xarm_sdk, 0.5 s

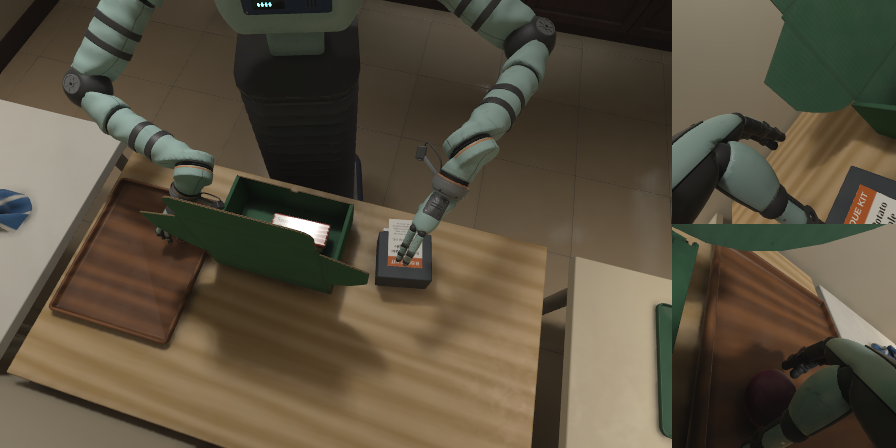R 449 -278 34, 0 0 -100, 54 -84 0, 77, tips 13 -6 105, 18 84 105, 3 84 105. L 555 239 194, 22 -14 -97, -82 51 -26, 81, tips 13 10 103, 20 -89 104, 5 -89 105. Base. Camera 818 98 903, -39 -1 -92, 2 100 -2
right.set_servo_cartesian([449.4, -277.8, 33.8, 179.9, 0.3, 32.6])
right.set_gripper_position(816)
right.move_thumb(13.0, -5.7, 104.6)
right.move_index(17.6, 84.4, 105.5)
right.move_middle(3.0, 84.3, 105.3)
left.set_servo_cartesian([555.3, 239.4, 194.4, -165.0, -0.1, -121.9])
left.set_gripper_position(850)
left.move_thumb(12.7, 10.4, 103.3)
left.move_index(19.9, -88.9, 104.3)
left.move_middle(5.3, -89.5, 105.3)
base.move(0.0, 0.0, 0.0)

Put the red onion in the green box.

right.set_servo_cartesian([449.8, -277.7, 30.0, 179.9, 0.2, 32.7])
right.set_gripper_position(639)
right.move_thumb(13.0, 4.2, 104.6)
right.move_index(17.6, 74.6, 105.5)
right.move_middle(3.0, 74.0, 105.3)
left.set_servo_cartesian([555.3, 239.3, 194.3, -165.0, -0.1, -121.9])
left.move_thumb(12.7, 10.3, 103.3)
left.move_index(20.0, -89.0, 104.3)
left.move_middle(4.9, -89.5, 105.3)
base.move(0.0, 0.1, 0.0)
